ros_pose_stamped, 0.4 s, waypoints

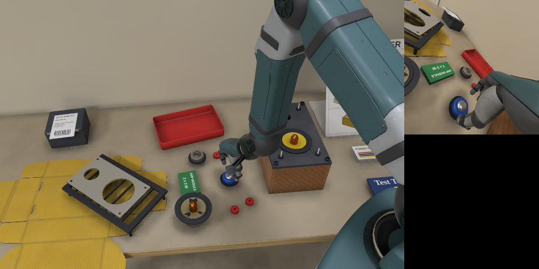R 510 -150 60, 0 0 -100, 94 -35 0, 36, tips 15 12 124, 15 82 126, 6 44 74. Base. Camera 110 386 839, 49 -53 -69, -75 -66 -3
pose: {position: {x: 0.5096, y: -0.1500, z: 0.0596}, orientation: {x: -0.821, y: -0.571, z: 0.000, w: 0.000}}
gripper: {position: 0.0357}
thumb: {thumb_x: 0.0152, thumb_y: 0.0120, thumb_z: 0.1243}
index: {index_x: 0.0151, index_y: 0.0816, index_z: 0.1255}
middle: {middle_x: 0.0061, middle_y: 0.0439, middle_z: 0.0738}
base: {forward: 0.0000, left: 0.0000, turn_left: 0.000}

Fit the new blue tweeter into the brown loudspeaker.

pose: {position: {x: 0.5097, y: -0.1485, z: 0.0323}, orientation: {x: -0.821, y: -0.571, z: 0.000, w: 0.001}}
gripper: {position: 0.0358}
thumb: {thumb_x: 0.0153, thumb_y: 0.0117, thumb_z: 0.1243}
index: {index_x: 0.0151, index_y: 0.0818, index_z: 0.1256}
middle: {middle_x: 0.0061, middle_y: 0.0439, middle_z: 0.0739}
base: {forward: -0.0001, left: 0.0000, turn_left: 0.000}
